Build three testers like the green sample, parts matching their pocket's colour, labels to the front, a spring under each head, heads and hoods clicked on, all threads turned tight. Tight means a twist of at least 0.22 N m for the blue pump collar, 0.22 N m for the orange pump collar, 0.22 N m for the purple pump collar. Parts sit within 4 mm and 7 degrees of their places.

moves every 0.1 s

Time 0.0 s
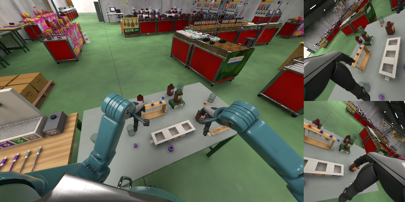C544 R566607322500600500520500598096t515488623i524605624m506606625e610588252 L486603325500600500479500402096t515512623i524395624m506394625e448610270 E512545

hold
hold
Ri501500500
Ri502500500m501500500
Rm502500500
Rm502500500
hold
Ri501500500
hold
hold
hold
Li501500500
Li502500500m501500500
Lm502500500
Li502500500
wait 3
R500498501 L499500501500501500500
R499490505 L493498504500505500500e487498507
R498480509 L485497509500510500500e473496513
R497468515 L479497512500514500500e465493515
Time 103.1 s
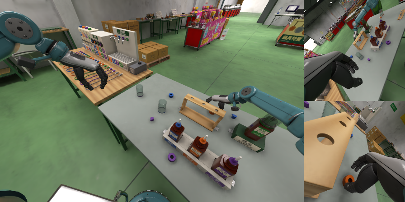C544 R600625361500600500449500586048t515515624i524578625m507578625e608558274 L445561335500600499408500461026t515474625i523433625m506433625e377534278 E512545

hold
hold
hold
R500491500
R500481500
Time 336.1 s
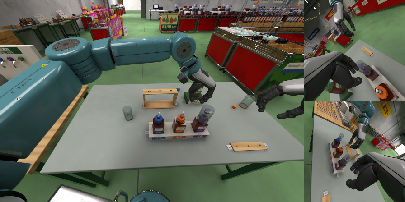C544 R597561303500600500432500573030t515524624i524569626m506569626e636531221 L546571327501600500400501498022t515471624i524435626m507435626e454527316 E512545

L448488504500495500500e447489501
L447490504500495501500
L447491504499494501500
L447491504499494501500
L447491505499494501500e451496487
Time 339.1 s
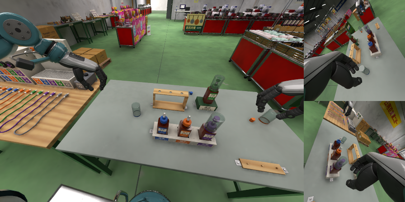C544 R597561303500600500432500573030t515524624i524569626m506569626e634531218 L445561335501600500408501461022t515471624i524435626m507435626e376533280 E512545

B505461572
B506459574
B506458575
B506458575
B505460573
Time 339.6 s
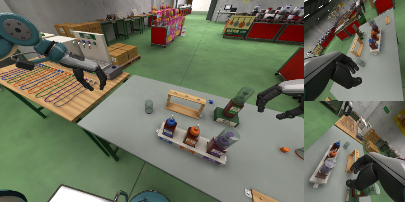C544 R597561303500600500432500573030t515524624i524569626m506569626e634531218 L445561334501600500408501461022t515471624i524435626m507435626e376533280 E512545

B505462569
B505465564
B504469557
B503474548
B502479538
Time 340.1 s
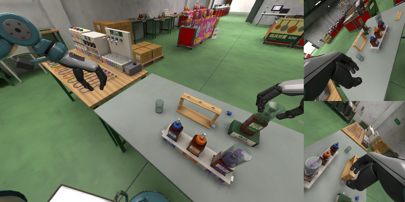C544 R597561303500600500432500573030t515524624i524569626m506569626e635531220 L445561334501600500408501461022t515471624i524435626m507435626e376533278 E512545

B501485528
B501491517
hold
hold
hold
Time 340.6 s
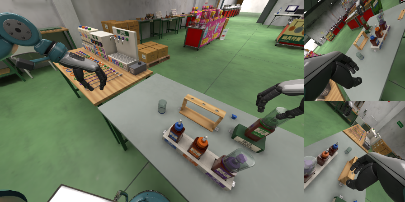C544 R597561303500600500432500573030t515524624i524569626m506569626e636531221 L445561334501600500408501461022t515471624i524435626m507435626e376533276 E512545

hold
hold
hold
R501501501500501500500
R505505506500507500500t500499500i500501500m500501500
R509510512500513500500
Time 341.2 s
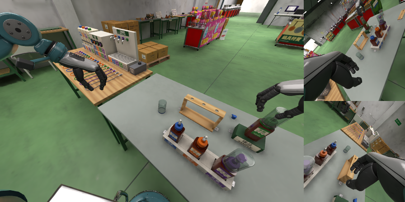C544 R598563305500600500437500578031t515524624i524569626m506570626e636531221 L445561334500600500408500461022t515471624i524435626m507435626e376533277 E512545

R512513515500517500500
R513513516500518500500
R513514516500519500500
R513514516500519500500
R512514516501518500500
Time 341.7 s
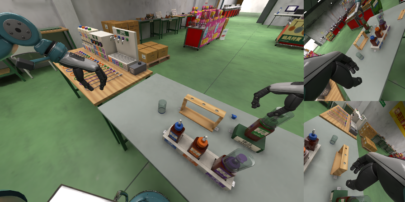C544 R605570313499600499467500594032t515524624i524570626m506570626e636532223 L445561334500600500408500461022t515471624i524435626m507435626e376533276 E512545

R512514515501518499500
R513514515500519499500
R513515516500519500500
R512516516500519500500
R512515515500518500500e499497512
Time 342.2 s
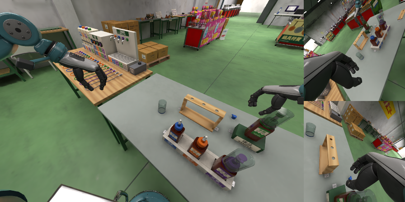C544 R612578322499600499501501600032t515524624i524570626m506570626e635532228 L445561334500600500408500461022t515471624i524435626m507435626e376533276 E512545

R512514515500518500500e497496514
R512514515501519499500
R513516515501519499500
R512517515500518500500
R512516515500518500500
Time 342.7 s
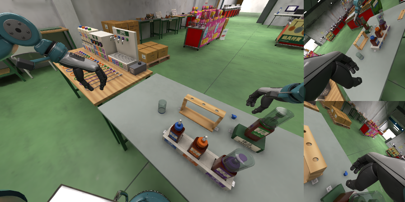C544 R618587330499600500535500594032t515524624i524570626m506570626e634532237 L445561334500600500408500461022t515471624i524435626m507435626e376533277 E512545

R512516514500519500500
R511516514500519500500
R511516514500519499500
R511517515500518499500
R511517514500518500500e489502525
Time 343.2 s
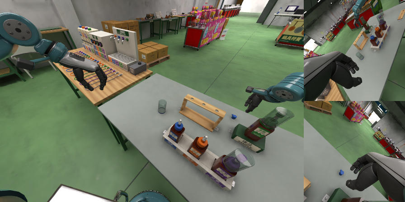C544 R625596338499600499565501576032t515524624i524570626m506570626e630534248 L445561334500600500408500461022t515471624i524435626m507435626e376533276 E512545

R511517513501519500500
R511518513501519499500
R510519513500518499500
R509519513500518500500
R509519512500518500500
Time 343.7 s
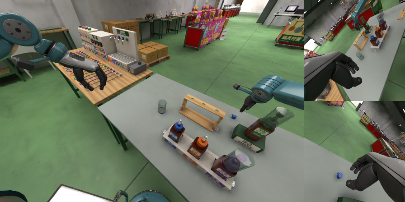C544 R630606345499600500588501548032t515524624i524570626m506570626e622537261 L445561334500600500408500461022t515471624i524435626m507435626e376533276 E512545

R509520511500518499500
R508521509500519499500
R507522508500519500500
R505521506500517500500
R503519505501514499500
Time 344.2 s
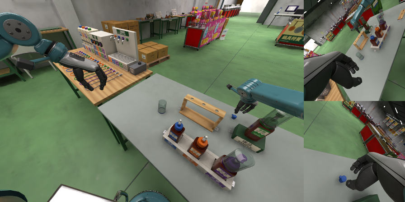C544 R634616349499600499598501519032t515524624i524570626m506570626e611546274 L445561334500600500408500461022t515471624i524435626m507435626e376533276 E512545

R501511502501509499500
hold
R500500500500500500500
hold
hold
R500504500
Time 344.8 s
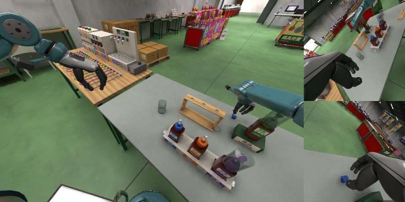C544 R634619350500600500599500512032t515524624i524570626m506570626e607549276 L445561334500600500408500461022t515471624i524435626m507435626e376533276 E512545

R500509499500501500500
R499514499499502500500
R499517500e490508506
R499517500500501500500
R500514500
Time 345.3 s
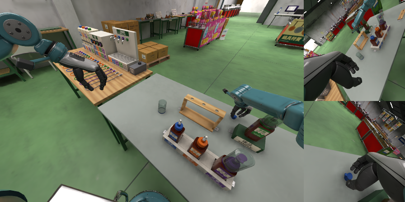C544 R634626349500600499600500509032t515524624i524570626m506570626e604552278 L445561334500600500408500461022t515471624i524435626m507435626e376533276 E512545

R500510500
R500507500
hold
hold
Rt501503500i500496500m500497500
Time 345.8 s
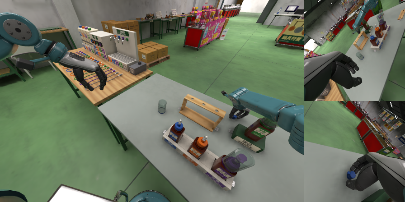C544 R634630349500600500600500509032t515524624i524570626m506570626e602555279 L445561334500600500408500461022t515471624i524435626m507435626e376533276 E512545

Rt501505500i500494500m500494500
Ri500494500
Rt500504500i500494500m500494500
Rt500504500i500494500m500494500
Rt500504500i500493499m500494499
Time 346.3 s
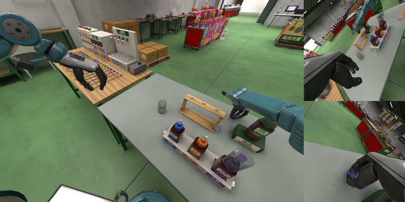C544 R634630349500600500600500509017t515529624i524561626m506561626e602555279 L445561334500600500408500461022t515471624i524435626m507435626e376533276 E512545

Rt500499500m500494499
Rt500504499i499497499m500498499
Rt501513496i498495498m500496498
Rt502522493i498492497m500493496
R500499500t502522493i498490497m500492496
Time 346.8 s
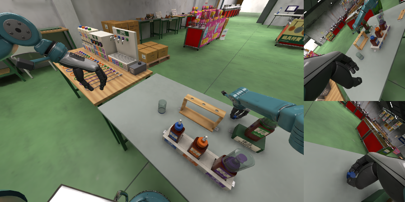C544 R634630349500600500600500509014t515531624i524559625m506559625e602555279 L445561334500600500408500461022t515471624i524435626m507435626e376533276 E512545

R500494500i498489496m500491496
R500488500
R500483500
R500481500
R500486500
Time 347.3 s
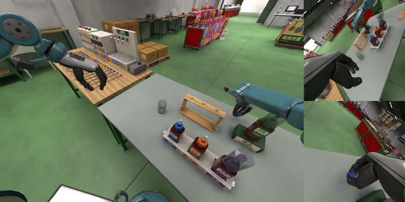C544 R634622349500600500600500509013t515531624i524559625m507559625e605551277 L445561334500600500408500461022t515471624i524435626m507435626e376533276 E512545

hold
hold
hold
R498489500500495500500
R495477499500489500500
R490469496500484500500e524474482
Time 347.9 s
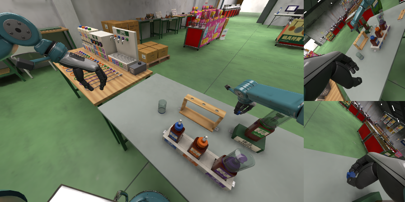C544 R633617349500600500599500517013t515531624i524559625m507559625e610546275 L445561334500600500408500461022t515471624i524435626m507435626e376533276 E512545

R483468493500482500500e524474479
R477470491500481500500e521477479
R473472491500481500500
R470476490500481500500
R469479489500482500500
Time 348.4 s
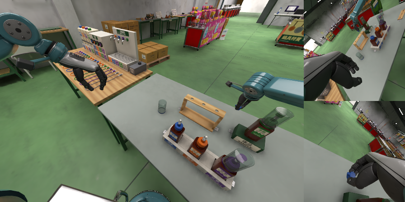C544 R620601345501600501587499550013t515531624i524559625m507559625e620535264 L445561335501600500408501461022t515471624i524435626m507435626e376533277 E512545

R467481489499482501500
R466481489499481501500
R466483488500481500500e506489489
R466485487500481500500
R465487488499481500500
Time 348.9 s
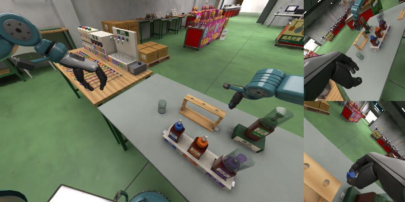C544 R602592338501600501564499577013t515531624i524559625m507559625e624530257 L445562335501600500408501461022t515471624i524435626m507435626e376533277 E512545

R464488488499481500500
R464489488500482500500
R464488487500482501500
R464489487499481501500e499492499
R464491488499481500500e498491501
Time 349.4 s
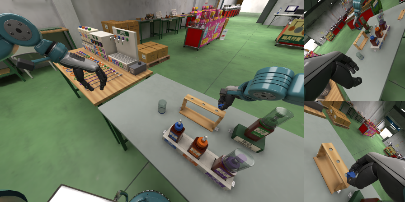C544 R584586332501600501537499593013t515531624i524559625m507559625e625527255 L445562335500600500408500461022t515471624i524435626m507435626e376533277 E512545

R463492488500481500500e497494503
R463493487500481500500e496494504
R463492487500481500500e495493506
R463493487500481500500
R463495487499481500500
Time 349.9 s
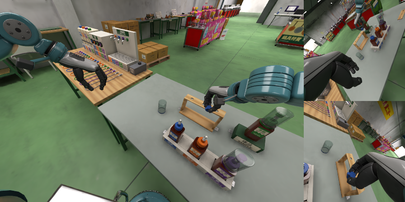C544 R562581324502600502498498600013t515531624i524559625m507559625e623523258 L445561335500600500408500461022t515471624i524435626m507435626e376533277 E512545

R463496487499482500500
R462496487500482500500
R462497487500481500500
R463500487500481500500
R464502488500482500500e487497515
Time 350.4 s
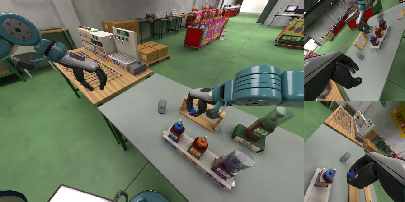C544 R542579317502600502464499593013t515531624i524559625m507559625e617522265 L445561334500600500408500461022t515471624i524435626m507435626e376533277 E512545

R470505490499484500500t503520493i498490497m499491496e488497513
R478507492499488500500
R489506496500493500500
R497502499
hold
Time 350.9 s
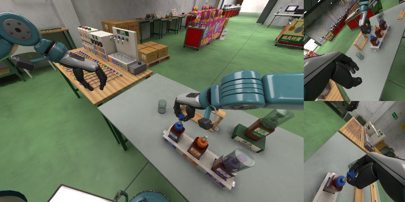C544 R532582313502600502447500585013t516532624i524560626m506559625e613521269 L445561334500600500408500461022t515471624i524435626m507435626e376533277 E512545

hold
R500503500500498501500
R501506499500496502500
R501507499
R500506500
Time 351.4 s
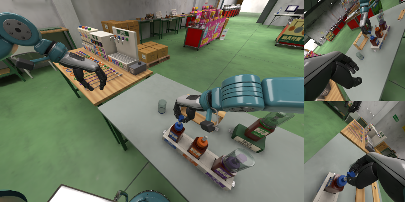C544 R532584313500600502444499583013t516532624i524560626m506559625e614523268 L445561334500600500408500461022t515471624i524435626m507435626e376533276 E512545

R500505500
R500504500
hold
hold
R500504500
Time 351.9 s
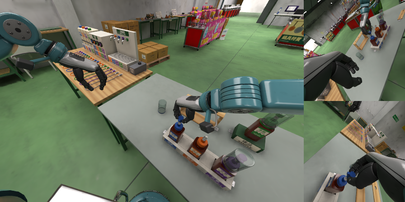C544 R532585313500600502444498583013t516532624i524560626m506559625e614524269 L445561334500600500408500461022t515471624i524435626m507435626e376533277 E512545

R500505500
R500506500
R501507500
R501507499
R501508499
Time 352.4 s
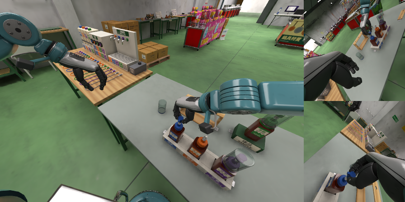C544 R532586314500600503444498583013t516532624i524560626m506559625e614525269 L445561335500600500408501461022t515471624i524435626m507435626e376533277 E512545

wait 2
R500504500
R500501500t501515496i499492497m499494498
Rt500505499i500497499m500498499
Rt500499500i500501500m500501500
Rt500499500
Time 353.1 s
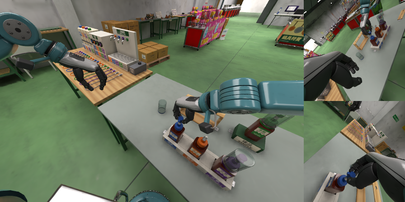C544 R532586313500600502444499583014t516531624i524560626m506560625e614525269 L445561334500600500408500461022t515471624i524435626m507435626e376533277 E512545

Rt500499500i499502500m500502500
Rt500498500i499502500m500503500
Rt500495500i500507500m500507500
Rt500493500i500508499m500508500
Rt500496500
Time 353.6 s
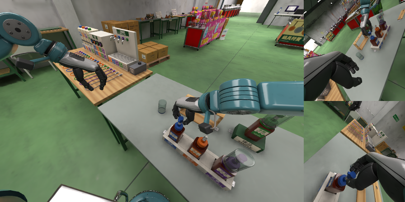C544 R532586313500600502444499583027t516525624i524567626m506567625e614525269 L445561334500600500408500461022t515471624i524435626m507435626e376533276 E512545

Rt500499500
R500499500i500501500
R500496500
R500492500499500500500
R500489500i500499500
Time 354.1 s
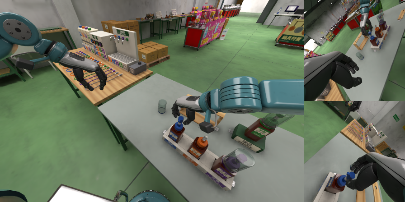C544 R532584313501600501444499583031t516524624i524570625m506570625e614524269 L445561334500600500408500461022t515471624i524435626m507435626e376533276 E512545

R500487500
R501488500499500500500
R501490500
hold
hold
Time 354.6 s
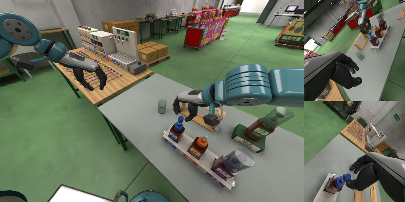C544 R532579313500600500444500583031t516524624i524569625m506570625e614521268 L445561334500600500408500461022t515471624i524435626m507435626e376533276 E512545

R500500501
Re501497500
hold
hold
Ri500501500
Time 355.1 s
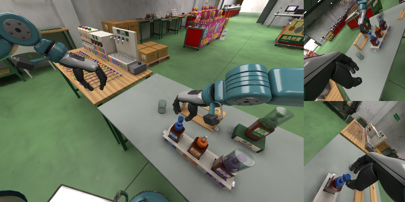C544 R532579313500600500444500583031t516524624i524569625m506570625e614521268 L445561334500600500408500461022t515471624i524435626m507435626e376533276 E512545

Rt514505500i501511501m500505502
Rt539525492i502536497m500523504
Rt550545477i503558484m500554497
Rt536559461i502556475m499569482
Rt502560455i500536478m498556476
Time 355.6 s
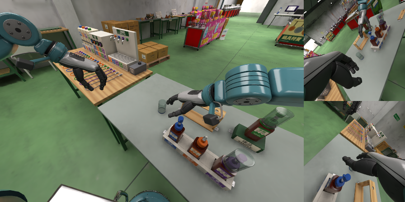C544 R532579313500600500444500583043t571574597i527631608m506633619e614521268 L445561334500600500408500461022t515471624i524435626m507435626e376533276 E512545

Rt490539469i500517486m498526484
Rt490519485i500505495m499511490
Rt495506494i499493505m500500499
Rt500499501i498471513m500482510
Rt504495504i497452509m500455514
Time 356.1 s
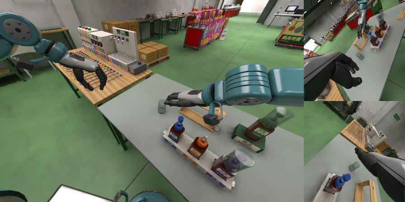C544 R532579313500600500444500583013t559602574i525621611m505638614e614521268 L445561334500600500408500461022t515471624i524435626m507435626e376533276 E512545

Rt506493505i498454500m500444504
Rt505495504i499469492m500456494
hold
Rm500492496
Ri500499499
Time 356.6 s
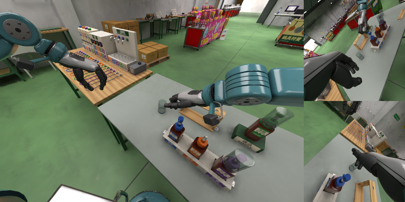C544 R532579313500600500444500583000t564596579i523580605m505585612e614521268 L445561334500600500408500461022t515471624i524435626m507435626e376533276 E512545

R500500500500499501500i499492496m500491495
R501502500501495501500i499487493m500486492
R502504499502491500500i499488493m500486492
R503506499504487500500i500489491m500487491
R504508499504485500500i500491491m500489490
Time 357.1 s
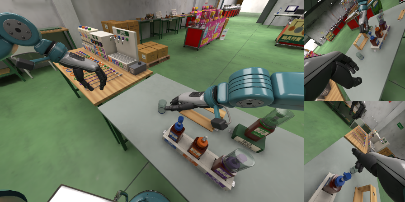C544 R533581313499600504432496573000t564596579i522564595m505566600e617523266 L445561334500600500408501461022t515471624i524435626m507435626e376533276 E512545

R505508499504484500500i500492490m500491489
R504507500504484500500i500493490m500492489
R504508499504484500500i500494490m500493489e506505494
R504508499505484500500i500494490m501493488e504504495
R504507500505483499500i500494489m500493488
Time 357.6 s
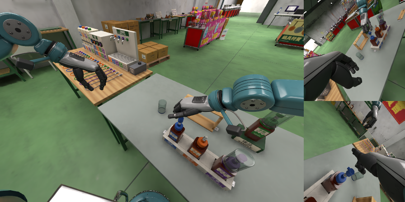C544 R535585313497599512413492549000t564596579i522553578m505554582e620527262 L445561334500600500408500461022t515471624i524435626m507435626e376533276 E512545

R504507500504483499500i500498497m500498498
R504508499504484498500m500500499
R504508499505484498500t498501500i500500499m500500499
R504507499504486498500t497501500i500500499m500500499
R503505499503489499500i500500498m500500498
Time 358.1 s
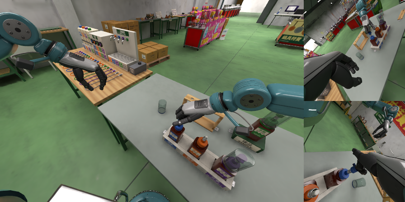C544 R538589313496598518403492522000t562597579i522552575m505552578e622531261 L445561334500600500408500461022t515471624i524435626m507435626e376533276 E512545

R501503500502493499500t497501500i500500498m500499498
Rt496502499
R500500500t496502499i500499497m500499497
Rt496502499
Rt496501499i500500498m500499497
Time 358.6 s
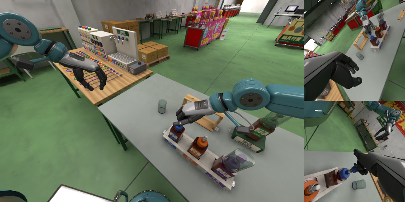C544 R538589313496598520402492518000t557599579i522551571m505551574e622532262 L445561334500600500408500461022t515471624i524435626m507435626e376533276 E512545

Rt507497501i500498499m500498498
hold
hold
R501503500
R501506500
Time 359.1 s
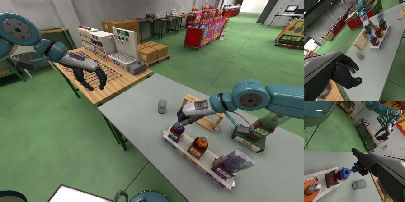C544 R538590313496598520402492518000t565596580i522549570m505549573e622533261 L445561334500600500408500461022t515471624i524435626m507435626e376533276 E512545

R501507500
R500506500
R500507500
R501509500
R501511500
